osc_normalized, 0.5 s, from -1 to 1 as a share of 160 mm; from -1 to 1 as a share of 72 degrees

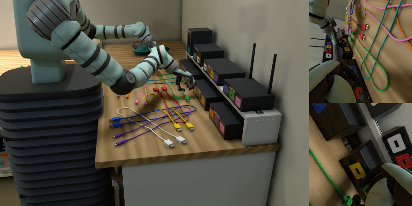R 542 -3 34, 11 -26 -96, 99 1 11, 7, tips 15 25 90, 15 54 91, 5 36 63. L 486 330 72, 52 8 -85, -17 99 0, 7, tips 14 -25 90, 15 -54 91, 5 -36 63. Base. Camera 233 -1137 531, 13 90 -43, 99 -15 -2

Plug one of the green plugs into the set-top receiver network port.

[-0.002, -0.016, -0.172, -0.025, 0.003, -0.010, 0.80, 0.000, 0.000, 0.000, -0.006, -0.001, 0.000, 0.000, 0.000, 0.000, -0.001, 0.000, 0.000, 0.000, 0.000, 0.000, 0.82, 0.000, 0.000, 0.000, 0.000, 0.000, 0.000, 0.000, 0.000, 0.000, 0.000, 0.000, 0.000]
